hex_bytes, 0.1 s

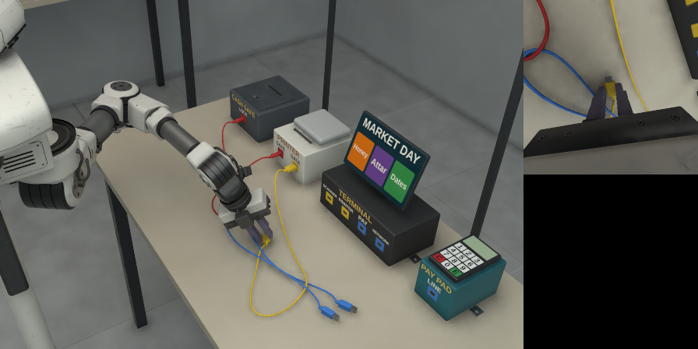R 0 984 1037, 44 89 6, 90 -44 -1, 18. Base. Camera 1006, 0 61 79, 100 0 0

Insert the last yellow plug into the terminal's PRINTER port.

7FD80981E87481C805D8A800800800
